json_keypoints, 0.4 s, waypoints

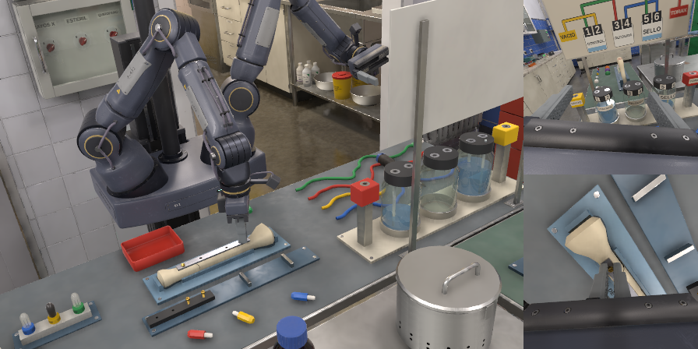R 421 -11 50, 0 0 -100, 86 -51 0, 8. L 318 544 299, 100 -4 -8, -6 -96 -27, 110. Base. Camera 1340 -429 741, -78 41 -47, 51 86 -9
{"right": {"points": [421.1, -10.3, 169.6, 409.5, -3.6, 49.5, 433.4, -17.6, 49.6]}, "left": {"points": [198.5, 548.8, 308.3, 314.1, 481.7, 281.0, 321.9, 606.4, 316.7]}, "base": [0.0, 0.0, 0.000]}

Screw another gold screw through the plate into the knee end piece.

{"right": {"points": [420.5, -10.4, 168.9, 403.2, -0.5, 48.8, 438.3, -21.1, 49.0]}, "left": {"points": [198.4, 548.8, 308.2, 314.1, 481.7, 280.9, 321.8, 606.4, 316.8]}, "base": [-0.1, 0.0, 0.000]}
